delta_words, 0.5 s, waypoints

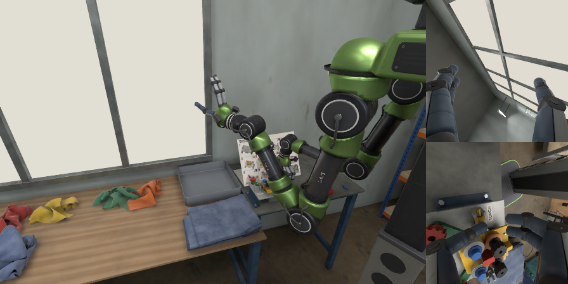R 418 802 1078, 13 89 -43, 26 -45 -85, 27, tips 0 -24 131, 12 21 130, -12 21 131. L -31 235 879, -58 -62 53, -46 79 41, 126, tips 0 75 145, 12 -74 147, -12 -74 147. Base. Camera 924, 0 45 89, 100 1 0

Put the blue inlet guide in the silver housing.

R up 5 tipaway 0 close 1t500501499i500500500m500500500 L right 0i500500500m500500500 B500500500
